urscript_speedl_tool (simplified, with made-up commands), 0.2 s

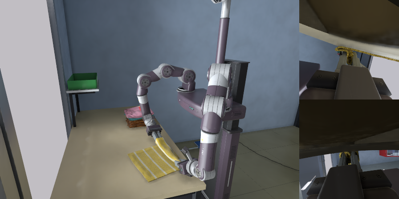R 66 606 1034, 37 37 -85, 90 9 43, 15. L 156 612 822, -35 43 83, -91 7 -41, 18. Base. Camera 639, 0 30 95, 100 0 0

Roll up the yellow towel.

right: speedl(in_tool([0.000, 0.000, 0.000, 0.00, 0.00, 0.00]), a=5)
right: rq_move(214)
left: speedl(in_tool([0.020, 0.003, -0.046, 0.00, 0.00, 0.00]), a=5)
left: rq_move(218)
set_base([0.000, 0.000, 0.00])
